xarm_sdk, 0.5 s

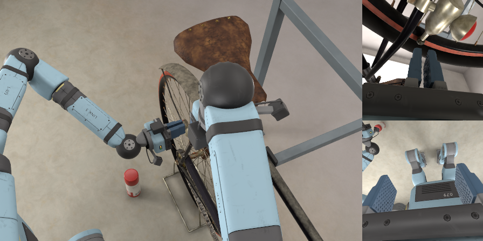R 511 23 1147, 0 0 -100, 0 -100 0, 94. L 606 352 702, 100 0 0, 0 98 -17, 8. Camera 299 -261 1751, 25 50 -83, 91 -42 3
right.set_servo_cartesian([510.5, 22.9, 1146.5, 180.0, 0.0, 0.0])
right.set_gripper_position(850)
left.set_servo_cartesian([606.4, 351.8, 701.7, -91.1, 80.0, -90.9])
left.set_gripper_position(72)

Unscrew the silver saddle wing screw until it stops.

right.set_servo_cartesian([510.6, 23.0, 1146.3, 180.0, 0.0, 0.0])
left.set_servo_cartesian([598.0, 328.7, 760.7, -90.6, 58.8, -90.4])
left.set_gripper_position(181)
